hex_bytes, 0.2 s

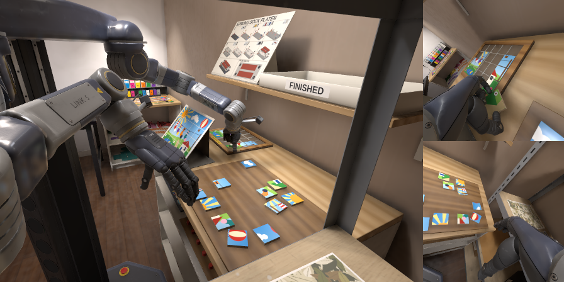R -91 283 401, 0 100 0, 97 0 -26, 96, tips 15 -12 123, 21 106 124, 4 106 125, -13 107 122, -28 104 102. L 111 422 916, 0 100 0, -6 0 -100, 28, tips 16 -18 107, 16 -77 108, 6 -44 64, -10 -42 58, -21 -41 52. Base. Camera 458, 0 39 92, 100 -1 0

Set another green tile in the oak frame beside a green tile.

8008008008008008000008008008008008008008008008008008008008008008007AA58B8047EC7FA655DD6800800800800800800800800800800800800800800800800800800
